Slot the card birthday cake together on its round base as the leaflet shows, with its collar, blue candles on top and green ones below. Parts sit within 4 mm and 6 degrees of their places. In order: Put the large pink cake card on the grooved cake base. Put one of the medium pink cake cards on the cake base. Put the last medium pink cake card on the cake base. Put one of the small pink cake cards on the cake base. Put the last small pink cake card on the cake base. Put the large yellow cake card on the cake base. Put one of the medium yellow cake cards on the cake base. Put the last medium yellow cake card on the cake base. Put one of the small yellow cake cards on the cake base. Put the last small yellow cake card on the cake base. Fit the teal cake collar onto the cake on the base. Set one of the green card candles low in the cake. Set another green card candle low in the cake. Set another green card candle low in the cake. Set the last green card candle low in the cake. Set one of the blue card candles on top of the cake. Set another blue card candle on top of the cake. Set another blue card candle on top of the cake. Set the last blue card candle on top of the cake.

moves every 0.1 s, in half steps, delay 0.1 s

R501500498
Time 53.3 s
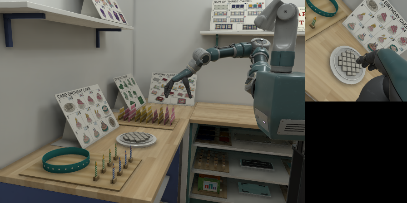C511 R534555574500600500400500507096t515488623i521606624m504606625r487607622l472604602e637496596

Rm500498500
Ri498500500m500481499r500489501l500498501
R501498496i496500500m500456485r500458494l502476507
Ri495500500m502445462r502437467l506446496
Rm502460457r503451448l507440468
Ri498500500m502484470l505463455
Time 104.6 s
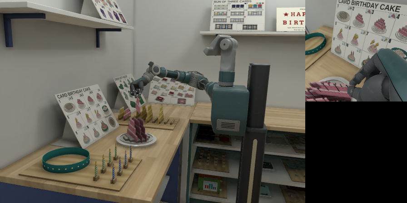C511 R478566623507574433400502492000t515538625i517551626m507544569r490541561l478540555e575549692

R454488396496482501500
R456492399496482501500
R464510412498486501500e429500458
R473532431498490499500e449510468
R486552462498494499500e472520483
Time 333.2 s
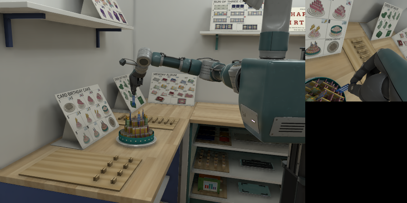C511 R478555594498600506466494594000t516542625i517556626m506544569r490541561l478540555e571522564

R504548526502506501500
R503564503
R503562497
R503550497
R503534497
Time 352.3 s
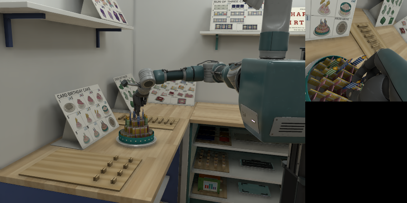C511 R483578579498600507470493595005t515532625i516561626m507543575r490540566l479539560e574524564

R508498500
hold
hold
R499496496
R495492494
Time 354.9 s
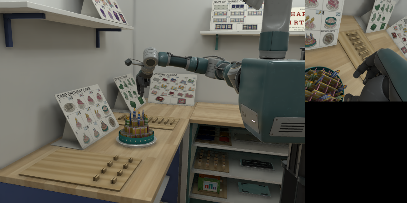C511 R487555585498600507471493595020t515523625i515571626m507543575r490540566l479539560e578520565

hold
hold
hold
hold
hold
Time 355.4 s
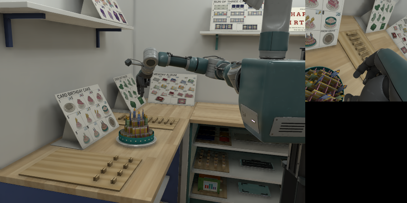C511 R487555585498600507471493595020t515523625i515571626m507543575r490540566l479539560e578520565

done
